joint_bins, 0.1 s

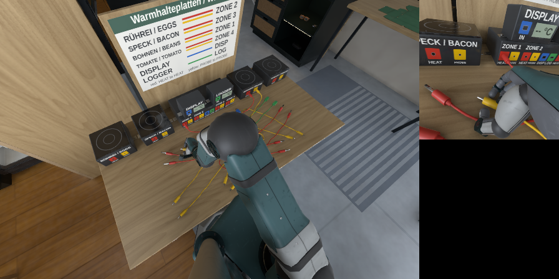R joints -76 52 117 -36 46, 158 550 799, -35 39 -85, 75 66 0, 14, tips 18 26 107, 17 67 108, 7 43 70. Torso joints 646. Base. Head 42 62. Camera -12 215 1579, 35 31 -88, 67 -75 0

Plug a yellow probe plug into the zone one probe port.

128 128 128 128 128 40 128 129 127 128 128 128 127 128 129 128 128 128 128 128 128
